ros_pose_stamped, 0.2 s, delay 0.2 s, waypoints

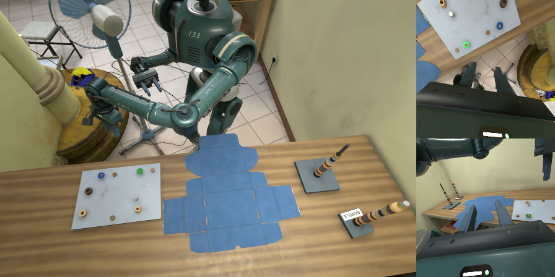R 301 -14 244, 12 99 0, 99 -12 1, 42. L 545 79 243, 14 5 -99, 33 -94 0, 41. Base. Camera 559 696 967, -34 -42 -84, -79 61 1
right_pose: {position: {x: 0.3013, y: -0.0140, z: 0.2437}, orientation: {x: -0.526, y: -0.471, z: -0.531, w: 0.469}}
right_gripper: {position: 0.0423}
left_pose: {position: {x: 0.5447, y: 0.0790, z: 0.2435}, orientation: {x: -0.983, y: -0.167, z: -0.075, w: 0.013}}
left_gripper: {position: 0.0406}
base: {forward: 0.0000, left: 0.0000, turn_left: 0.000}

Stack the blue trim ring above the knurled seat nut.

right_pose: {position: {x: 0.3008, y: -0.0142, z: 0.2441}, orientation: {x: -0.527, y: -0.468, z: -0.533, w: 0.468}}
left_pose: {position: {x: 0.5693, y: 0.0818, z: 0.2239}, orientation: {x: -0.983, y: -0.167, z: -0.075, w: 0.013}}
base: {forward: 0.0001, left: -0.0001, turn_left: 0.000}
